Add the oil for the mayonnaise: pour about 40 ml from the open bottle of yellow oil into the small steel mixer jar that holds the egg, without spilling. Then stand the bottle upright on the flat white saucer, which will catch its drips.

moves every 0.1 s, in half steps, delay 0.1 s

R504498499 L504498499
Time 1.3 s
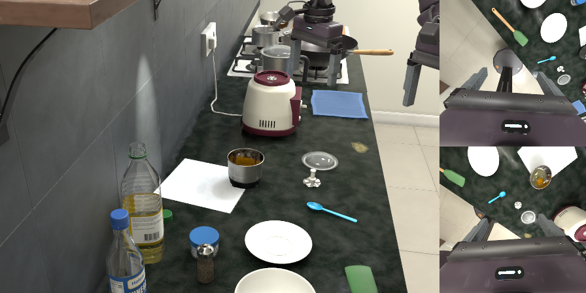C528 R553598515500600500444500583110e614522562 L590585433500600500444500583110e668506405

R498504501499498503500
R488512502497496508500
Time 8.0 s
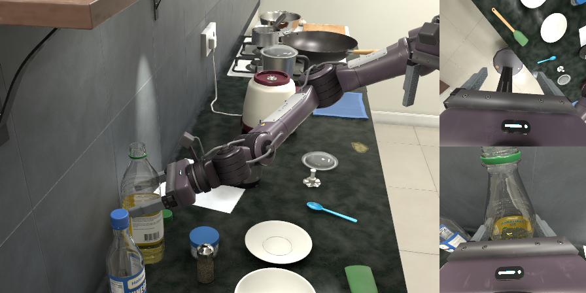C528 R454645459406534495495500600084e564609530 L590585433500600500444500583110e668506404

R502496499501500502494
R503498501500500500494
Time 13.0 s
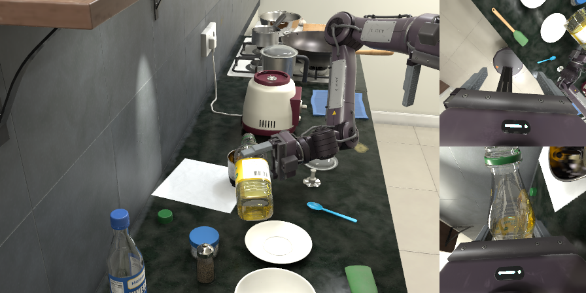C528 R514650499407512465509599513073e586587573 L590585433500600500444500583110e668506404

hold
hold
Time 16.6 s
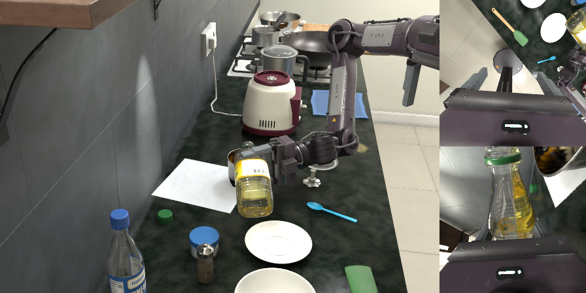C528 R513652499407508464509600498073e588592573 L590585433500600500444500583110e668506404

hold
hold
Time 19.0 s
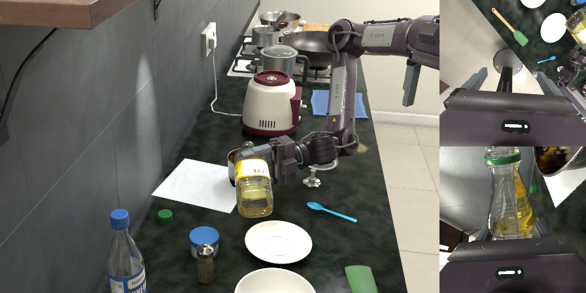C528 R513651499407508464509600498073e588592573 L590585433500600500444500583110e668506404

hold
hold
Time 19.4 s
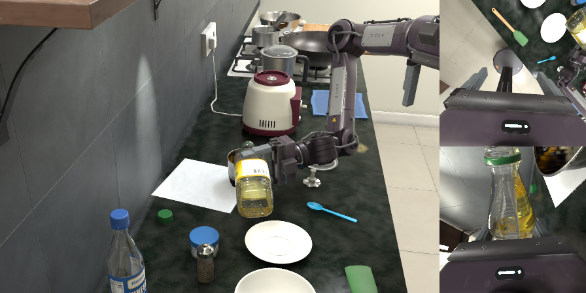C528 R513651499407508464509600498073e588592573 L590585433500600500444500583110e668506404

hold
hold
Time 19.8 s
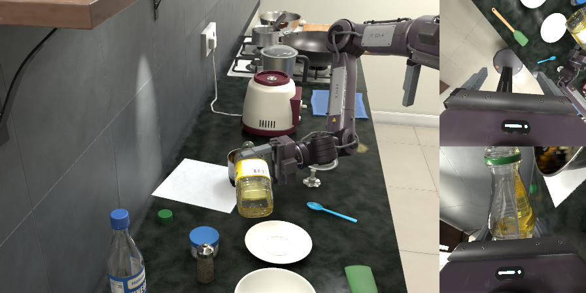C528 R513651499407508464509600498073e588592573 L590585433500600500444500583110e668506404

hold
hold
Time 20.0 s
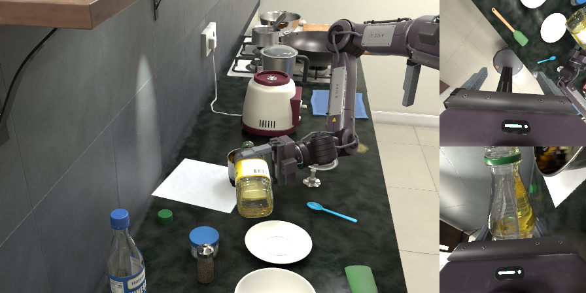C528 R513651499407508464509600498073e588592573 L590585433500600500444500583110e668506404

hold
R504500499502500499500
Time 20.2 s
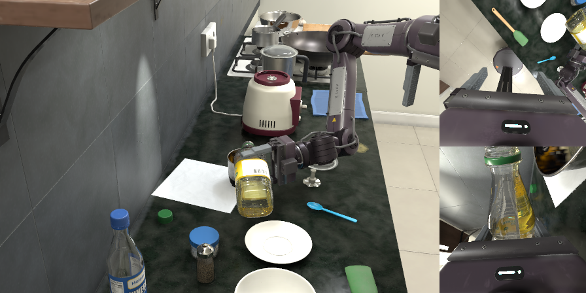C528 R513651499407508464509600498073e588592573 L590585433500600500444500583110e668506404

R504502499504500500500
R504498499507500502500
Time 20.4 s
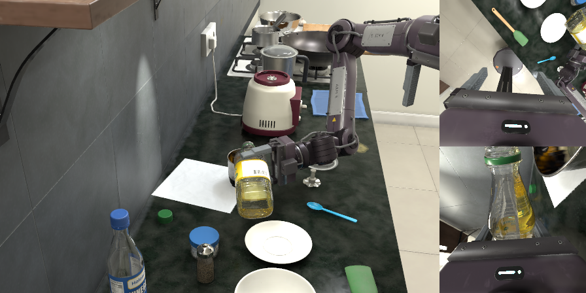C528 R513652499407508464509600501073e588592573 L590585433500600500444500583110e668506404

R504494499509500501500
R504488499509500501500
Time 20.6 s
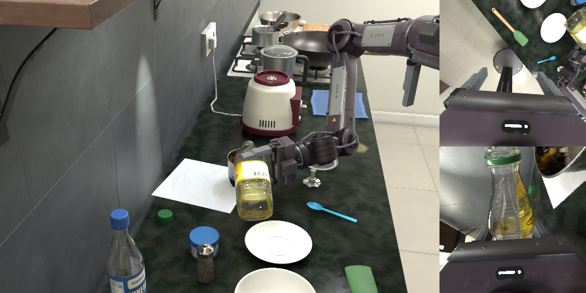C528 R513652499407509465509600503073e587592573 L590585433500600500444500583110e668506404

R504486499509500501500
R504484499507500502500
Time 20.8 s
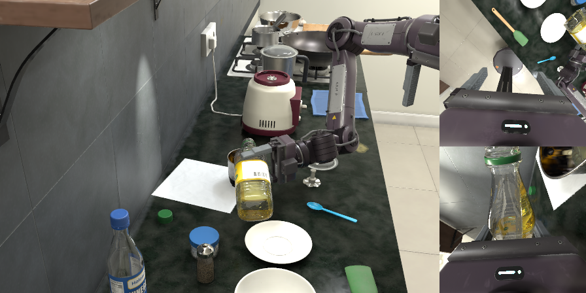C528 R513651499407511465509599508073e587590573 L590585433500600500444500583110e668506404

R504486499504500500500
R502490499503500501500
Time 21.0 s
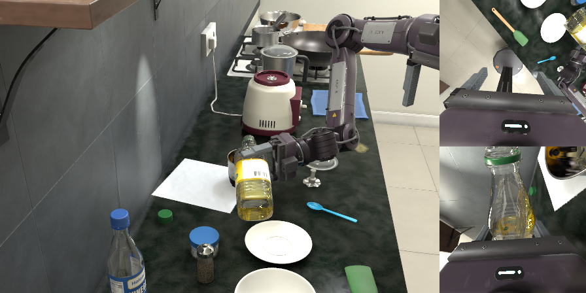C528 R514650499407512466509599511073e587589573 L590585433500600500444500583110e668506404

hold
hold
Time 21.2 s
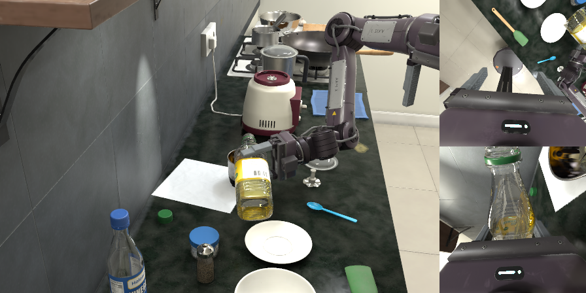C528 R513650499407512466508599512073e586587573 L590585433500600500444500583110e668506404

hold
hold
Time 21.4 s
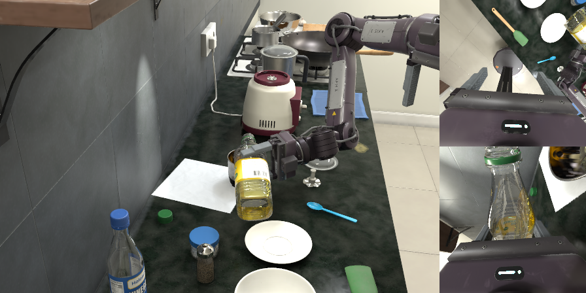C528 R513650499407512466508599512073e586588573 L590585433500600500444500583110e668506404

hold
hold
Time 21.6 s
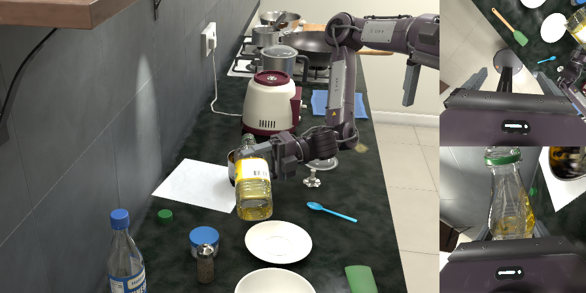C528 R513650499407512466508599512073e586588573 L590585433500600500444500583110e668506404

hold
hold
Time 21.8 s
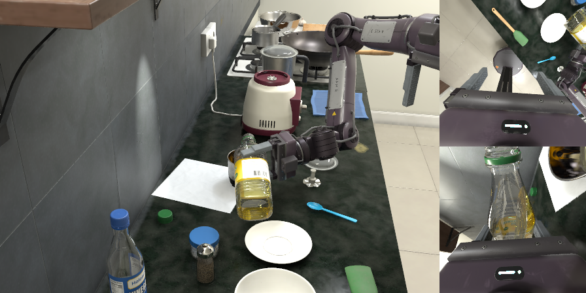C528 R513650499407512466508599512073e586588573 L590585433500600500444500583110e668506404

hold
hold
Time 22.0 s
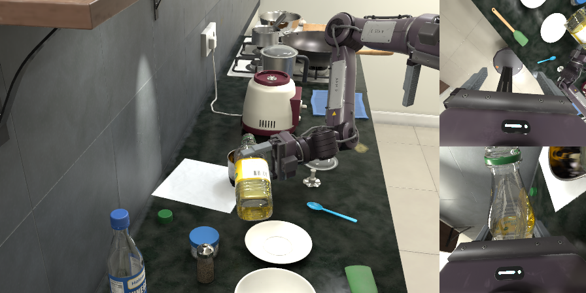C528 R513650499407512466508599512073e586588573 L590585433500600500444500583110e668506404

hold
hold
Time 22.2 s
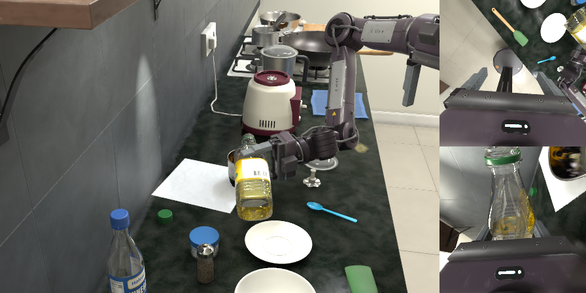C528 R513650499407512466508599512073e586588573 L590585433500600500444500583110e668506404

hold
hold
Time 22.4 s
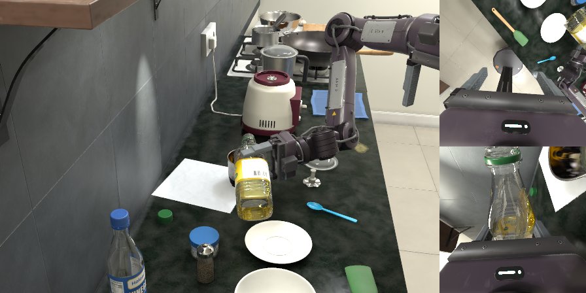C528 R513650499407512466508599512073e586588573 L590585433500600500444500583110e668506404

hold
hold
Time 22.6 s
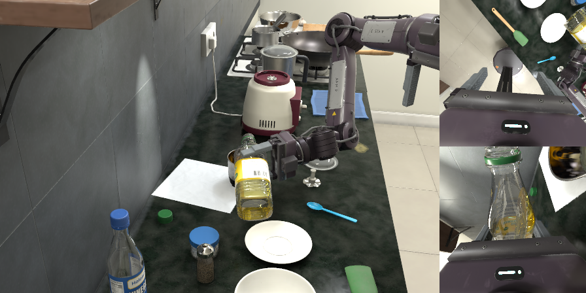C528 R513650499407512466508599512073e586588573 L590585433500600500444500583110e668506404

hold
hold
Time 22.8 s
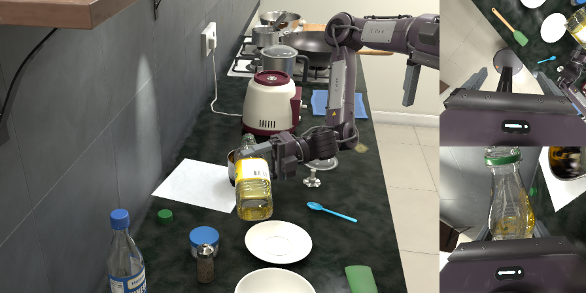C528 R513650499407512466508599512073e586588573 L590585433500600500444500583110e668506404

hold
hold
